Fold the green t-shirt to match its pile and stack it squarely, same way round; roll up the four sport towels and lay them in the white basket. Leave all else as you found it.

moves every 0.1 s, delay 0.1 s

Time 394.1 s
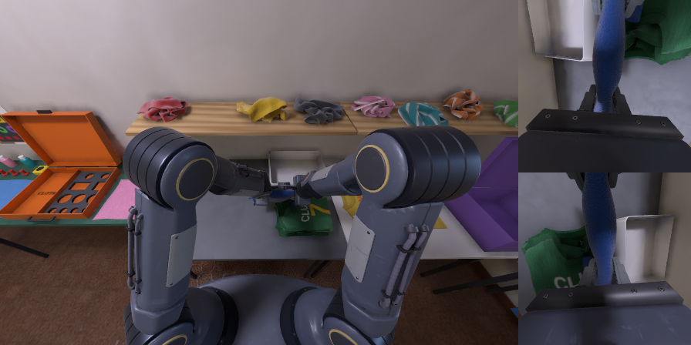C548 R533658358490588547501453588030e541541287 L502659359510588547499547412030e466546291 E500548

B498490500
B499490500
B499490500
B499491500
B498492500
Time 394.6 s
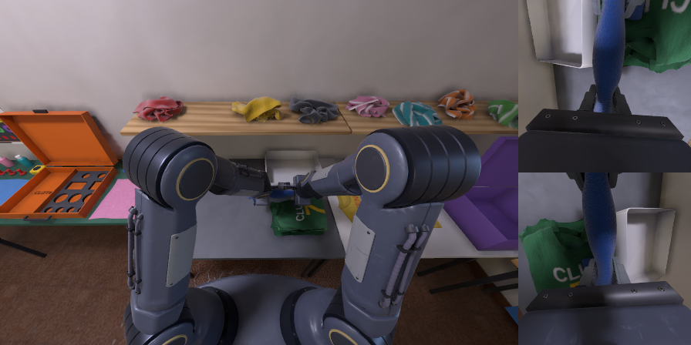C548 R533658358490588547501453588030e542541287 L502659359510588547499547412030e467546291 E500548

B499492500
B499493500
B499495500
B499496500
hold
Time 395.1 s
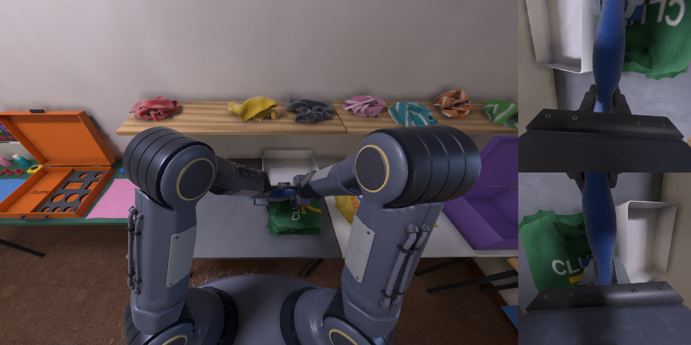C548 R533658358490588547501453588030e541541287 L502659359510588547499547412030e466546291 E500548

hold
B500499499
B500498500
B500497500
B499496500
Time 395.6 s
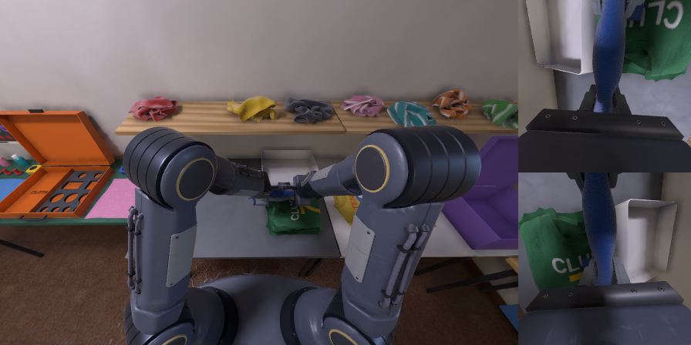C548 R533658358490588547501453588030e542541287 L502659359510588547499547412030e467546291 E500548

B499494500
B499493500
B499492500
B498491500
B498490500
